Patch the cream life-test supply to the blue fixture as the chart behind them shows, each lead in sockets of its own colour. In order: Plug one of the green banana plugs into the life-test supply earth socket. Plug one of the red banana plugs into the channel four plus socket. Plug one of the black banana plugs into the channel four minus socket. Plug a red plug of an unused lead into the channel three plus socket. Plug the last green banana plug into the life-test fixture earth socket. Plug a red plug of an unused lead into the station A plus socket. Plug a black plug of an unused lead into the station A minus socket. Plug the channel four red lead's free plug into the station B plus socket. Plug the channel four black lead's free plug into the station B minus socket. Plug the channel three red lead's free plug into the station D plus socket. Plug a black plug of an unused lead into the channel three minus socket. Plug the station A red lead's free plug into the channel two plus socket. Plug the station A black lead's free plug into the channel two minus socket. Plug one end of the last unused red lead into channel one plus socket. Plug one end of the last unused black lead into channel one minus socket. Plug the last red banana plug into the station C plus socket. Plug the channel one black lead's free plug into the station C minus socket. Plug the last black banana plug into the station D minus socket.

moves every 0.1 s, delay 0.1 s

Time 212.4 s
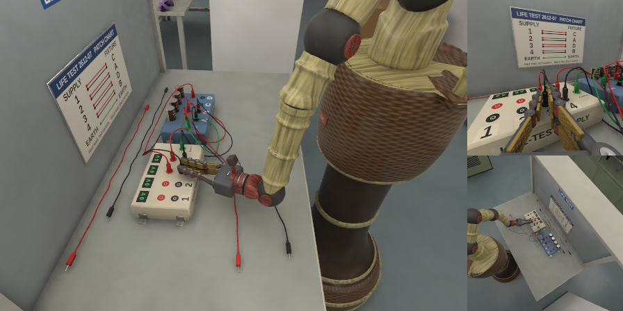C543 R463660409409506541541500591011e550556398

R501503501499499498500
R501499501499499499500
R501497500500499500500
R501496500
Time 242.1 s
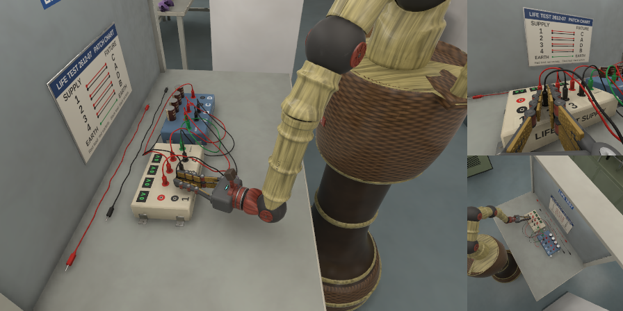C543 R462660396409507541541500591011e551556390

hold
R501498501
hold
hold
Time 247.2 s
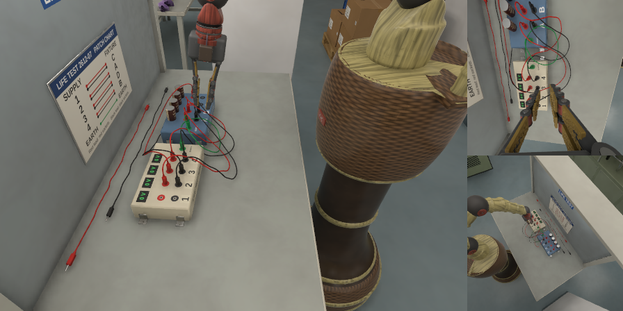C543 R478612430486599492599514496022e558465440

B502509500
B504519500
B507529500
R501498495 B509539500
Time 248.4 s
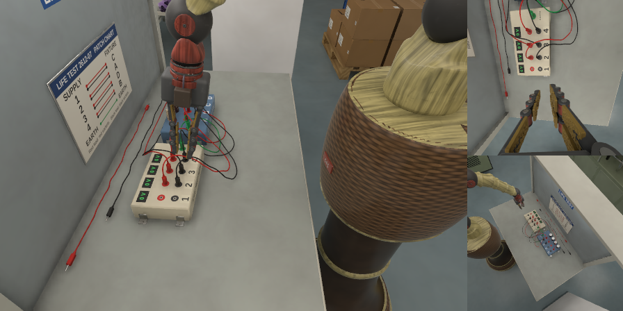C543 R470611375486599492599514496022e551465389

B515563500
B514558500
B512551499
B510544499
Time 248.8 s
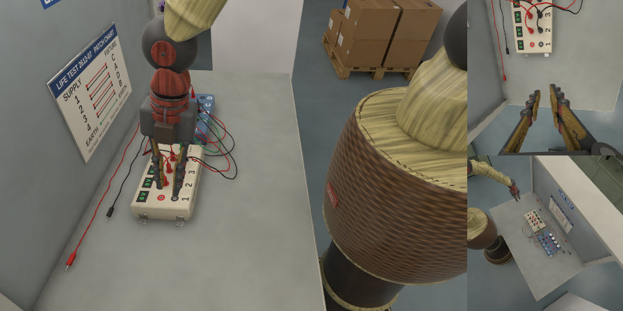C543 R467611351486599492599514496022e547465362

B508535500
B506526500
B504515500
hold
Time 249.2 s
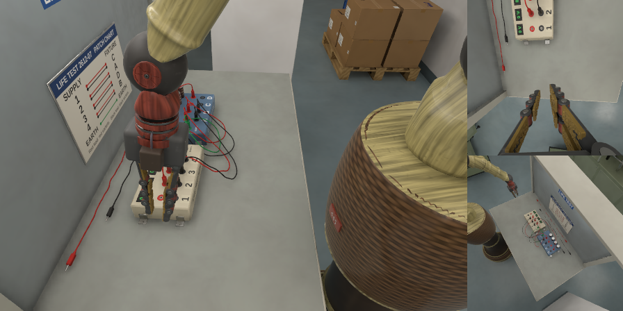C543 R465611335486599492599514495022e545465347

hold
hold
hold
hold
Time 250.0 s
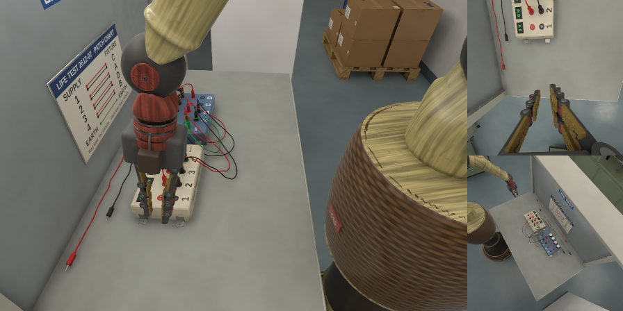C543 R464611334486599492599514495022e545465345

R494500502
R484501502
R474503503
R466505503
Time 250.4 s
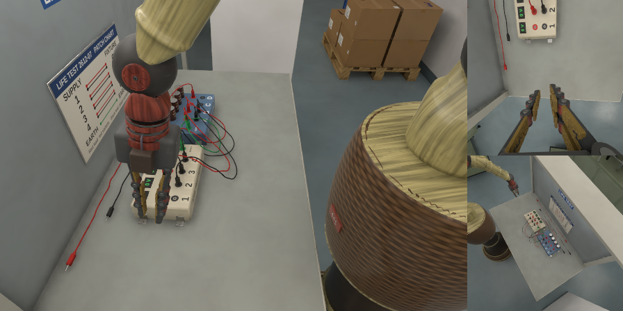C543 R460612335486599492599514495022e542466345

R458508504
R452510505
R450512505
R450514505
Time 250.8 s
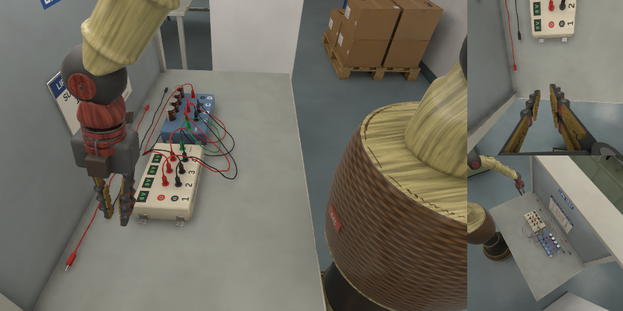C543 R441616336486599492599513495022e530475345

R451517505
R453520505
R455525505
R457529504
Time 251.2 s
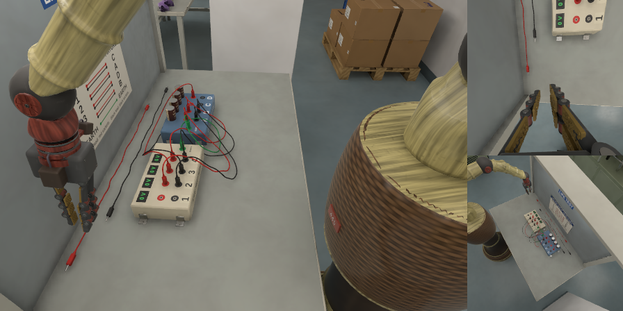C543 R420625338487599492599513496022e515489346

R460534504
R465537503
R473541503
R479542502
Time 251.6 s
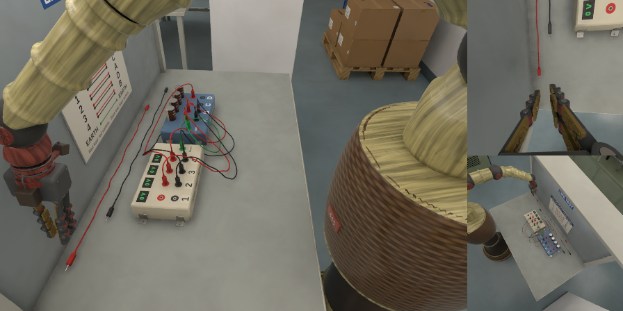C543 R404640339487599492599513496022e502510347

R486540502
R492536501
R497530501
R500525500
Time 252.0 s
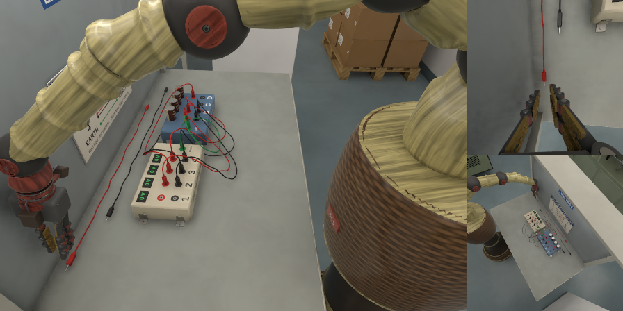C543 R398657339487599492599513496022e496528347

R500518500
R501512500
R501505500
hold
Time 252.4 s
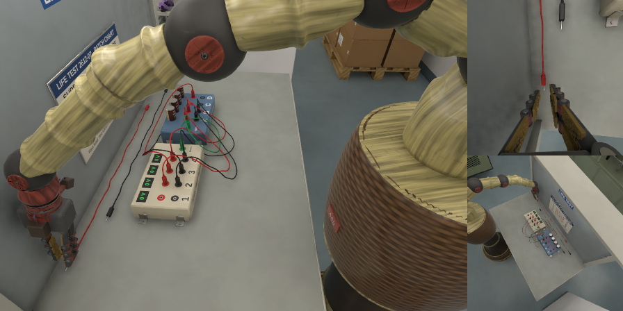C543 R397665339486599492599514496022e495536347

hold
hold
hold
R502498501
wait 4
R501498500
hold
hold
R502497500
hold
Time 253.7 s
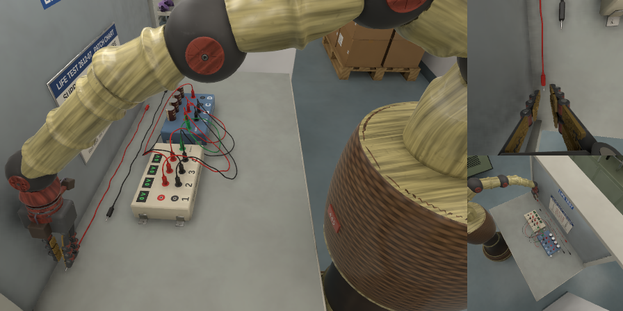C543 R397665339486599492599514495022e495537347

hold
R499503508
R497508515
R497513518
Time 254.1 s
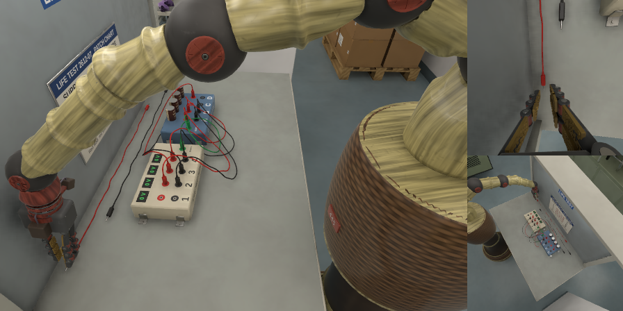C543 R397665339485599492599514496022e494537347

R496515515
R498516510500501500500
R500514504
R502510501
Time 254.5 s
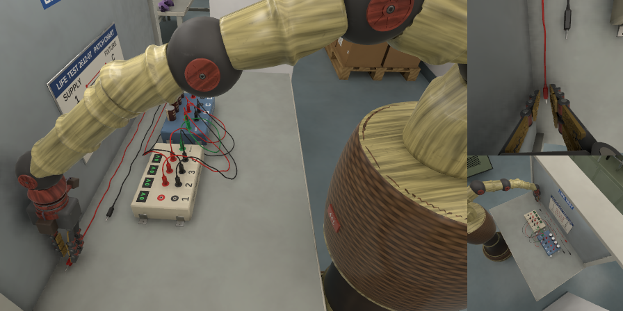C543 R395673346486599492599513495022e493546350

R502506500
R502502501
hold
hold
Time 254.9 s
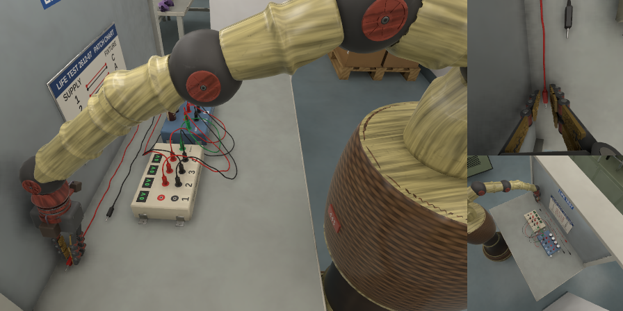C543 R395676346486599492599514495022e493549350

hold
hold
R502502501500500501478
hold
hold
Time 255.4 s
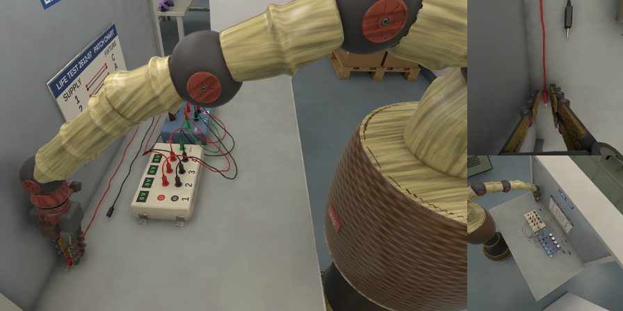C543 R395676346486599492599514494023e493549350

hold
hold
hold
R501500500
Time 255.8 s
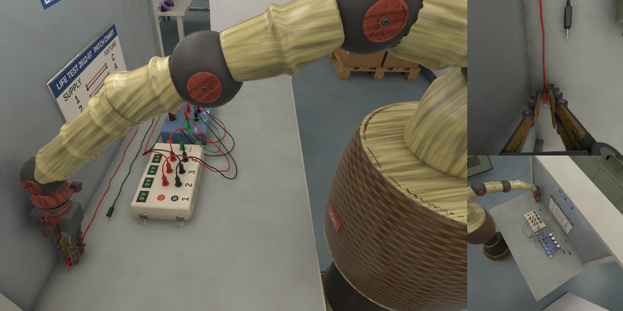C543 R395676346486599492599514494017e493550350

hold
hold
R502500500
hold
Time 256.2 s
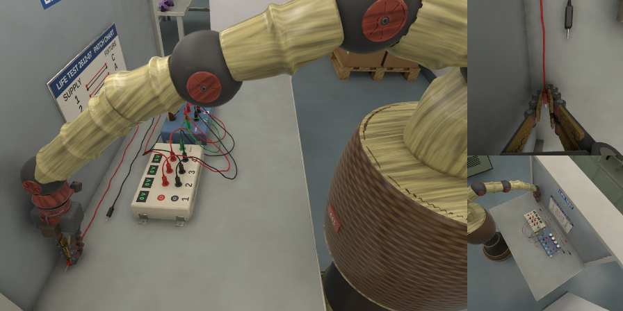C543 R395676346486599492599514494012e493549350

hold
R502490500
R502479500
R502463500500500500500
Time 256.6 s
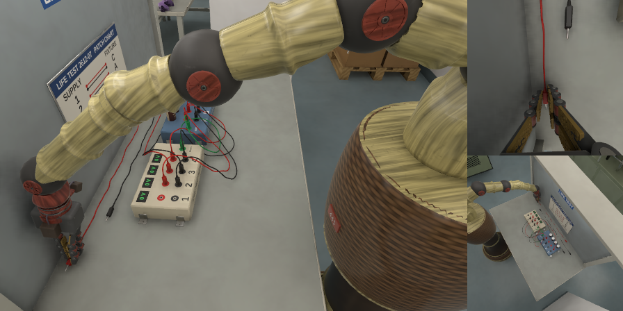C543 R395676346486599492599514494011e493548350

R505455500
R506447501
R508444501
R512442502502499500500
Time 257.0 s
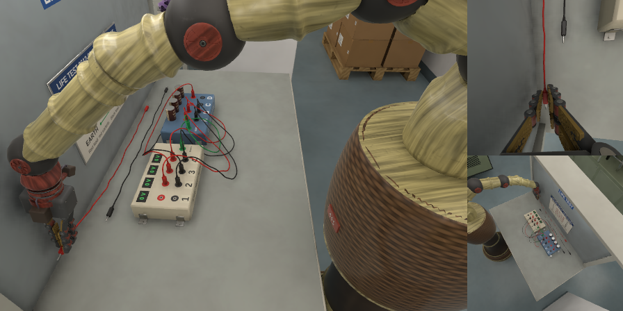C543 R396659346485599492599515494011e495531350

R516444503504497501500
R521449504509495503500e520456491
R525454505513493505500
R529461506516492506500
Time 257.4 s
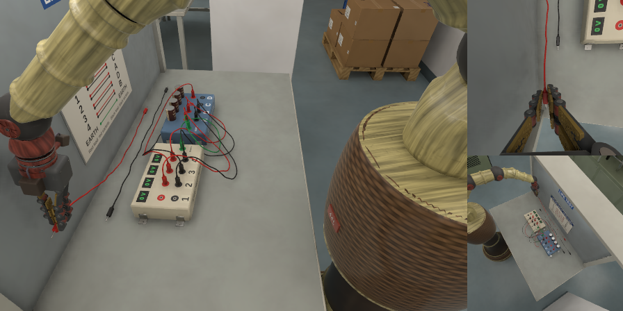C543 R402636348482598498598518499011e502508349

R530466508517492507500
R532474508517492507500
R533478509516492507500
R534482510516492507500
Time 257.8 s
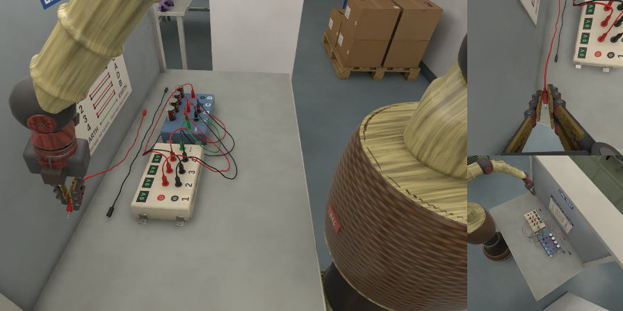C543 R414623351471594517595527515011e516491344

R534484511516492507500
R534487511517492507500
R534489511517492507500
R534492512516492507500
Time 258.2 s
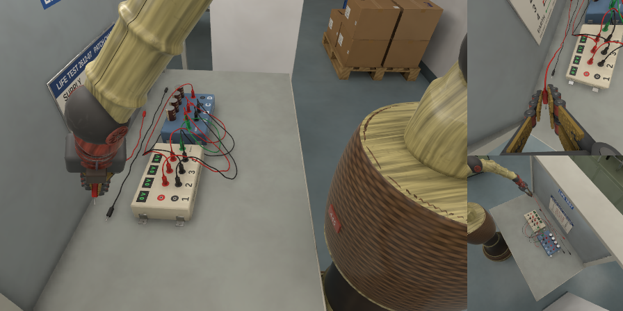C543 R426617354460586531590531531011e533485341

R533494513516492507500
R533496514516492508500e528509498
R532498515516492508500e520507498
R531501516516492507500e513507499
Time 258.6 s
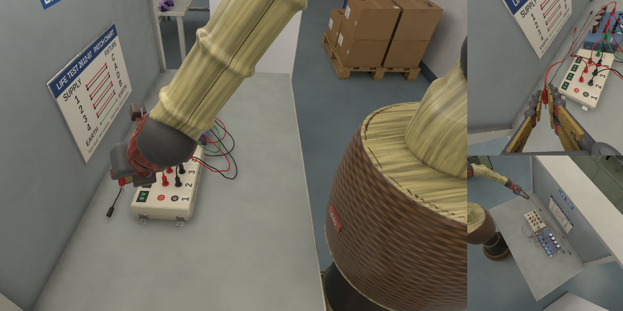C543 R442614360445570546581531551011e549487340

R531505517516492507500e507510499
R529508519516492508500
R527513521516492508500
R523518523516492508500
